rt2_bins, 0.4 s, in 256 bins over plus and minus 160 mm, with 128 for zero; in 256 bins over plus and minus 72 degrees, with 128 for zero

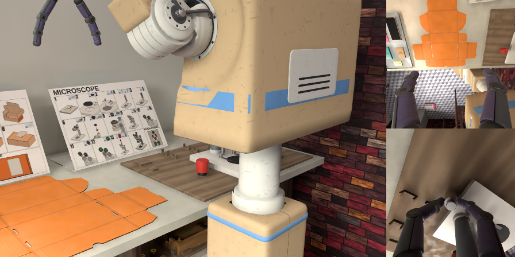R 463 -330 54, 0 0 -100, -88 -47 0, 22, tips 0 -18 146, 0 20 146. L 351 291 438, 0 0 -100, 0 -100 0, 126, tips 0 75 146, 0 -74 147. Base. Camera -500 713 452, 70 -68 -24, -70 -72 1

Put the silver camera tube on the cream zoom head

0 127 127 147 128 128 131 242 128 129 127 128 126 127 128 128 128 128 128 128 0 128 128 128 128 128 128 128 128 128
